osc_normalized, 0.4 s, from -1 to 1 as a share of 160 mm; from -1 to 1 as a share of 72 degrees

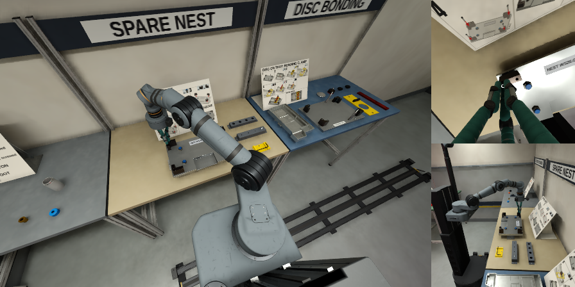R 627 253 105, 0 0 -100, 42 -91 0, 8. Base. Head -17 52. Camera 12 147 784, 59 -18 -78, -29 -96 0

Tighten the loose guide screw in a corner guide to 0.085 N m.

[0.000, 0.000, 0.000, 0.000, 0.000, 0.049, 0.65, 0.000, 0.000, 0.000, 0.000, 0.000]
